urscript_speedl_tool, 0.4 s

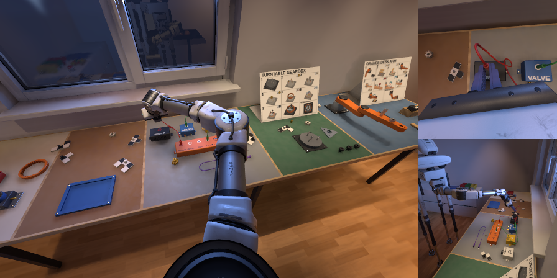R -274 512 686, -24 80 55, 91 -2 42, 11. Base. Head 10 44. Camera 1409, 0 69 72, 100 0 0

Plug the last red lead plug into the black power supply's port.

speedl(in_tool([-0.048, -0.007, 0.096, 0.00, 0.09, 0.05]), a=5)
rq_move(255)
set_base([0.000, 0.000, 0.000])
set_head([0.00, 0.00])
